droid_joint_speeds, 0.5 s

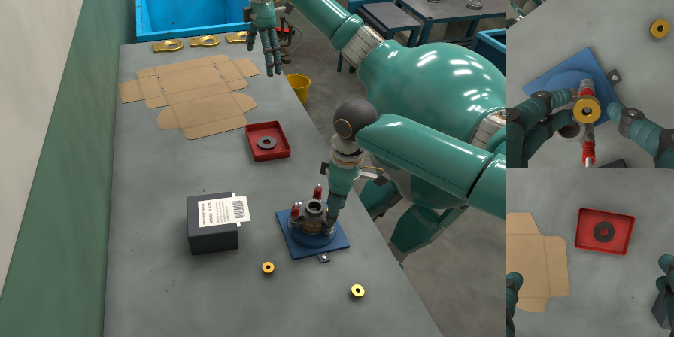R joints 150 87 -85 107 126 -109 -33, 400 -259 272, 0 0 -100, 0 100 0, 126, tips 0 -75 146, 12 74 147, -12 74 147. L joints 134 74 -86 118 -67 87 117, 429 161 121, 1 1 -100, 70 71 1, 33, tips 0 25 145, 12 -25 147, -12 -25 147. Torso joints 385. Base. Camera 778 530 715, -29 -66 -70, -91 42 -1

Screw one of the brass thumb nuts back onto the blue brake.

[0.00, 0.00, 0.00, 0.00, 0.00, 0.00, 0.00, 0.00, 0.000, 0.000, 0.000, 0.000, 0.000, 0.000, 0.000, 0.000, 0.000, 0.11, 0.00, -0.13, 0.02, 0.02, -0.05, 1.36, 0.84, 0.000, -0.016, 0.000, 0.000, 0.007, -0.001, 0.000, 0.006, -0.001, 0.001, 0.000, 0.000, 0.000]
